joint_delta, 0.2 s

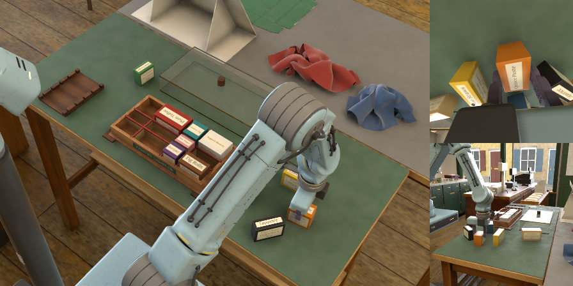R joints 15 42 7 112 -18 30 74, 528 -79 52, 0 0 -100, -99 -15 0, 41. Torso joints 583. Base. Camera -264 -338 1219, 53 37 -76, 60 -80 3

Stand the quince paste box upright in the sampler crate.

R503481504500499523489491 B500500500
